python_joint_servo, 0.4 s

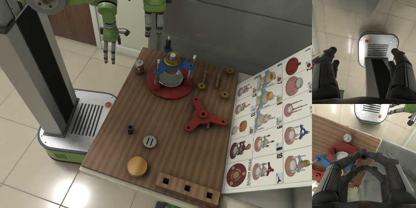R joints -22 -28 79 61 122 146 44, 425 -57 1019, 1 1 -100, -17 99 1, 11, tips 18 -13 146, 18 14 145, -18 6 143, -18 -6 143. L joints -16 -29 1 95 158 78 -96, 207 161 696, 0 0 -100, 0 -100 0, 126, tips 18 74 147, 18 -74 147, -18 -74 147, -18 74 147. Torso joints 829. Base. Camera 483 -732 1526, -2 58 -81, 99 11 6
right.servo_j([-0.383, -0.490, 1.378, 1.071, 2.128, 2.544, 0.768])
right.gripper.move(0.011)
right.move_thumb(0.018, -0.013, 0.146)
right.move_index(0.018, 0.014, 0.145)
right.move_middle(-0.018, 0.006, 0.143)
right.move_ring(-0.018, -0.006, 0.143)
left.servo_j([-0.279, -0.514, 0.011, 1.657, 2.757, 1.364, -1.678])
left.gripper.move(0.126)
left.move_thumb(0.018, 0.074, 0.147)
left.move_index(0.018, -0.074, 0.147)
left.move_middle(-0.018, -0.074, 0.147)
left.move_ring(-0.018, 0.074, 0.147)
torso.move(0.829)
base.move(0.000, 0.000, 0.000)

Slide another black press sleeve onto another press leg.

right.servo_j([-0.203, -0.186, 1.440, 0.755, 2.020, 2.677, 0.646])
right.gripper.move(0.000)
right.move_thumb(0.018, -0.001, 0.141)
right.move_index(0.018, -0.003, 0.138)
right.move_middle(-0.018, -0.004, 0.139)
right.move_ring(-0.018, 0.005, 0.138)
left.servo_j([-0.280, -0.513, 0.011, 1.657, 2.756, 1.365, -1.678])
